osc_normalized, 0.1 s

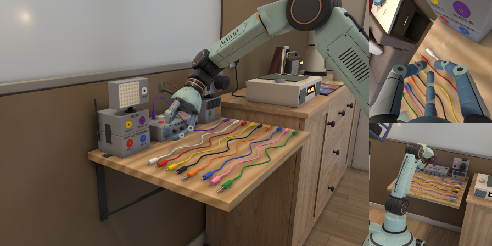R 561 123 74, 7 67 -74, 9 -74 -67, 19, tips 0 -17 147, 15 9 146, -15 9 146. Base. Camera 17 776 348, 58 -77 -28, -80 -60 0

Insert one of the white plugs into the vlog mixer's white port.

[0.009, 0.019, -0.035, 0.019, 0.028, -0.006, 0.74, 0.000, 0.000, 0.000, 0.000, 0.000, 0.000, 0.000, 0.000, 0.000, 0.000, 0.000, 0.000]
